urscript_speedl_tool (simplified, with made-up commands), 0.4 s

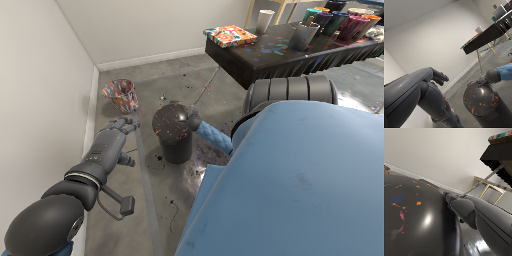R -13 605 548, -16 92 36, 19 -33 92, 0, tips 67 95 79, 27 83 105, 6 85 111, -16 79 105. L -174 330 194, 3 84 54, 0 54 -84, 96, tips 17 13 122, 29 -106 123, 6 -107 125, -18 -107 121. Camera 985, 0 79 61, 100 0 0

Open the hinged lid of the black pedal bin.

right: speedl(in_tool([0.032, -0.019, -0.170, -0.61, 0.08, -0.21]), a=5)
right: rq_move(255)
right: set_thumb([0.000, 0.000, 0.000])
right: set_index([0.000, -0.005, -0.002])
right: set_middle([0.000, 0.000, 0.000])
right: set_ring([0.000, 0.000, 0.000])
left: speedl(in_tool([0.029, -0.033, 0.046, 0.02, 0.02, 0.05]), a=5)
left: rq_move(0)
left: set_thumb([0.000, 0.000, 0.000])
left: set_index([0.000, 0.000, 0.000])
left: set_middle([0.000, 0.000, 0.000])
left: set_ring([0.000, 0.000, 0.000])
